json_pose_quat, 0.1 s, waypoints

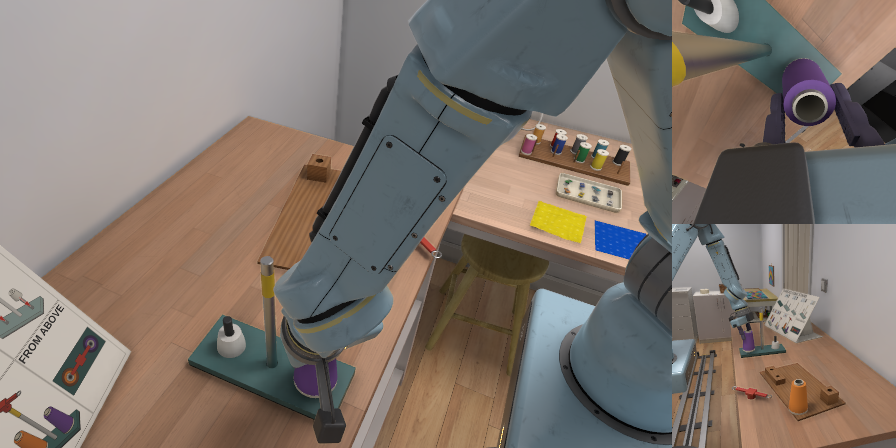R 429 165 90, 26 -21 -94, -63 -77 0, 45. Camera 279 464 587, 28 -70 -65, -91 -41 6
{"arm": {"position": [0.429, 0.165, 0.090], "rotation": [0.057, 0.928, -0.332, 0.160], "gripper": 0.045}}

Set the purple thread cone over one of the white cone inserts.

{"arm": {"position": [0.429, 0.165, 0.084], "gripper": 0.041}}
